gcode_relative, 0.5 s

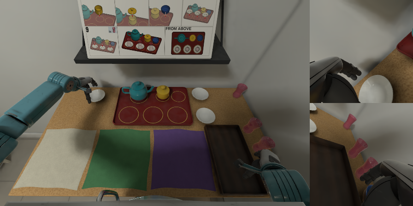R 254 -368 67, 4 -5 -100, 68 -73 6, 92, tips 15 -7 125, 21 99 126, 5 101 125. L 624 343 66, 7 0 -100, -100 0 -7, 96, tips 15 12 123, 21 -106 124, 4 -106 126. Base. Head 0 52. Camera 124 0 613, 61 0 -79, 0 -100 0

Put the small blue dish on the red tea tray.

T1 G91 G1 X-6.5 Y-63.8 Z0.4 A0.1 B0.1 C-0.5 S89.4
T1 M100 (thumb) 0.2 -2.8 -1.4
T1 M100 (index) -0.5 -1.2 -0.5
T1 M100 (middle) -0.5 0.8 0.3
